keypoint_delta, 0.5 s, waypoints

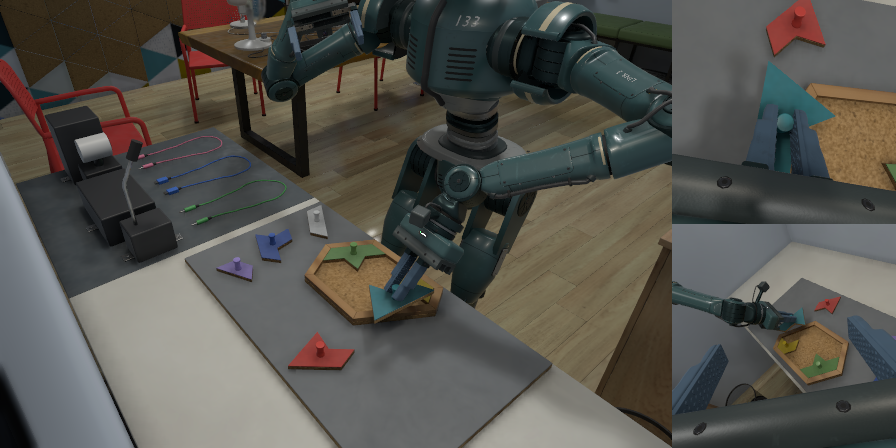R -18 244 945, 18 41 -89, -97 20 -10, 110. L 94 563 609, -53 78 -33, -52 0 85, 13. Base. Camera 653, -1 57 82, 100 2 0

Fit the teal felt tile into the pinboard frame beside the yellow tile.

R500500500 L504500509494500541466500559 B500500500
